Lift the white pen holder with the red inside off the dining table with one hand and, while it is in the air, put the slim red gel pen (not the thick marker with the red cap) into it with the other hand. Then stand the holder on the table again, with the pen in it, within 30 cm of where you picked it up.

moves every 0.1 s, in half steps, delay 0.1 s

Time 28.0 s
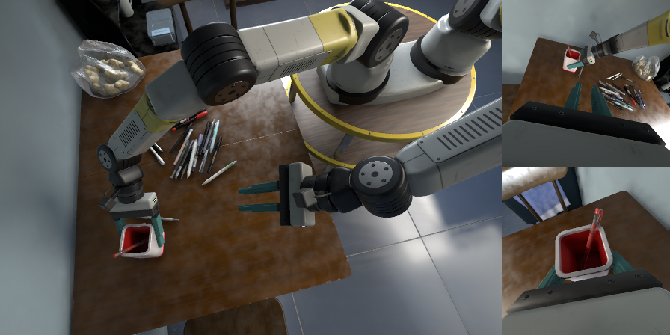C567 R418684268505571430400500494080e483581331 L489631286419557509501485599024e618558315

hold
hold
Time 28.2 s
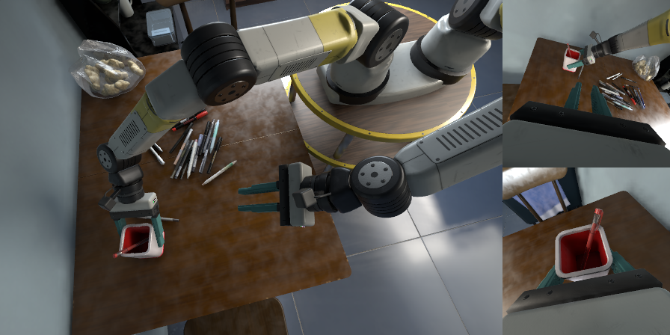C567 R418684268505571430400500494080e483581331 L489632286419557509501485599024e618558315

R503498504500500500529
hold
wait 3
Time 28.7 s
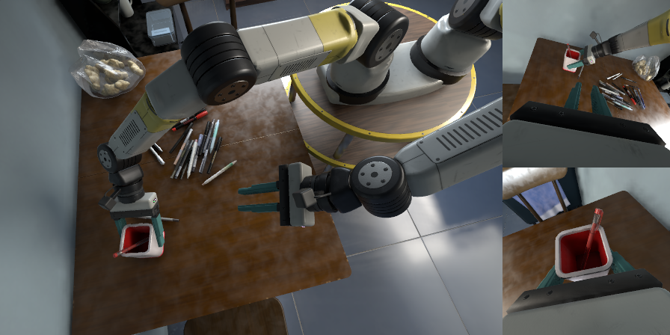C567 R418684268505571430400500494093e483581331 L489632286419557509501485599024e618558315

R502498501
R501490507e503500495
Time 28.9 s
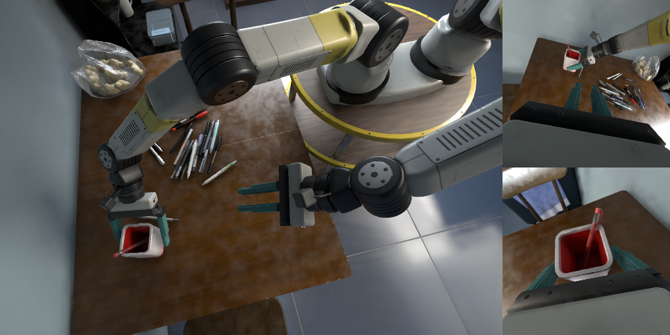C567 R418684268505571430400501494109e483581331 L489632286419557509501485599024e618558315

R500476521e504486500
R501458539e505468512
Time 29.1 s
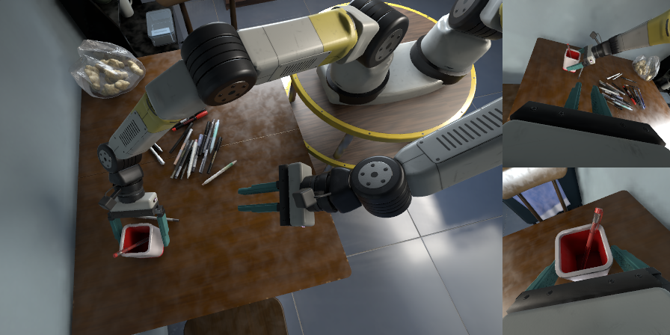C567 R418683269504571430400500494109e484579331 L489632286419557509501485599024e618558315

R499442559
R498430565 L501498503
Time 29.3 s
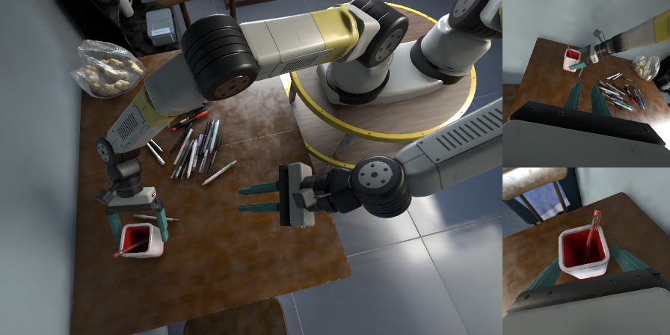C567 R418678274504571430400500494109e484573334 L489632286419557510501485599024e618558315

R498426565
R498426565
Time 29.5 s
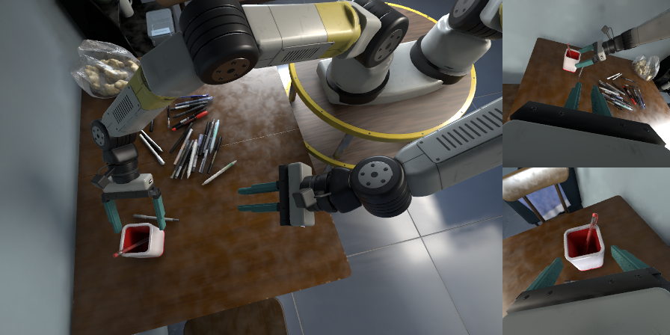C567 R417670281504571430400500494109e485567337 L489632286419557510501485599024e618558315

R498426561
R500436550
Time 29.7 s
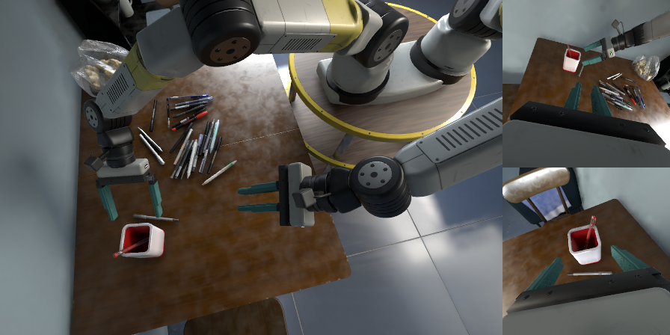C567 R417662288504571430400500494109e487561341 L489632286419557510501485599024e618558315

R500456537
R500474521
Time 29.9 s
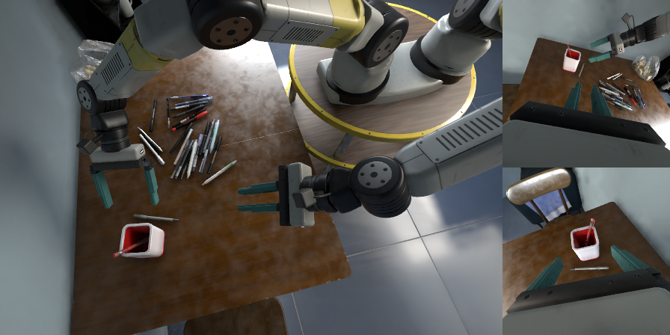C567 R417655293504571430400500494109e488558343 L489632286419557510501485599024e618558315

hold
hold
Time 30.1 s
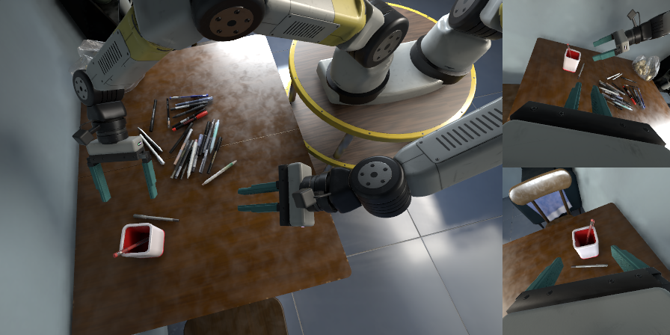C567 R416653295504571430400500494109e488557343 L489632286419557509501485599024e618558315

R503498502
hold
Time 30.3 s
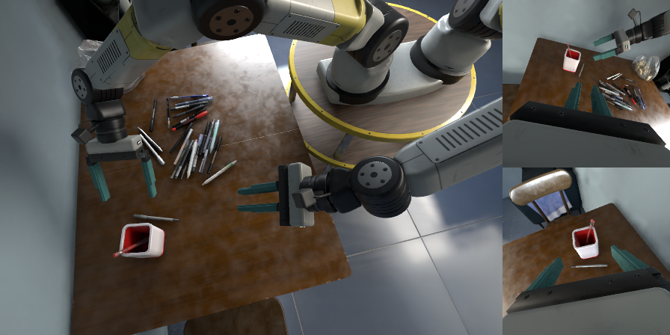C567 R416653295505571430400500494109e488557343 L489632286419557509501485599024e618558315

hold
hold
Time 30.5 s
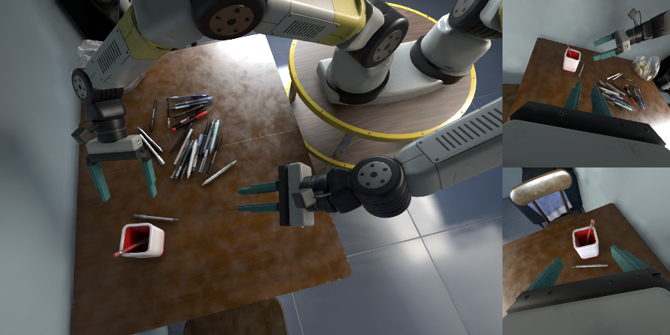C567 R417653295505571430400500494109e488557343 L489632286419557509501485599024e618558315

hold
hold
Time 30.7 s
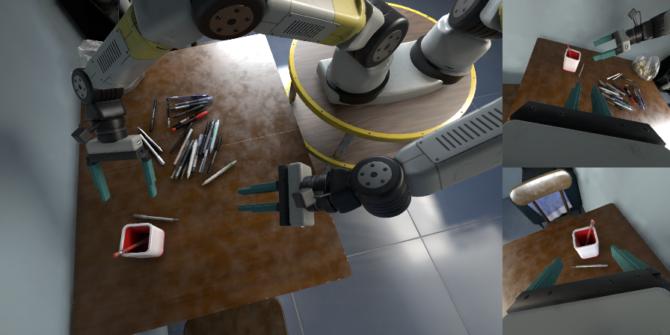C567 R417653295505571430400500494109e488557343 L489632286419557509501485599024e618558315

R501498503
hold
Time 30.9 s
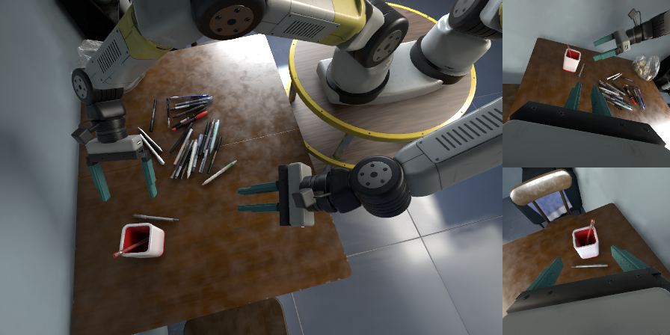C567 R417653295505571430400500494109e488557343 L489632286419557509501485599024e618558315

hold
hold
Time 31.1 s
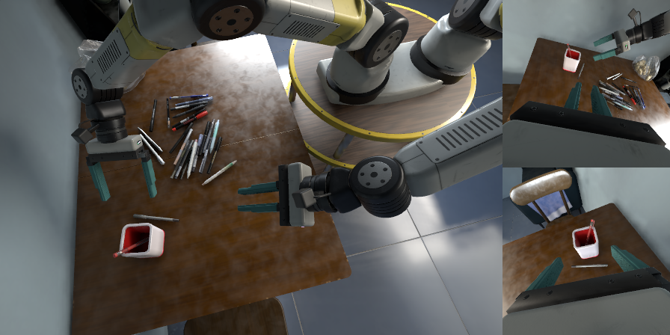C567 R417653295505571430400501494109e488557343 L489632286419557509501485599024e618558315

done
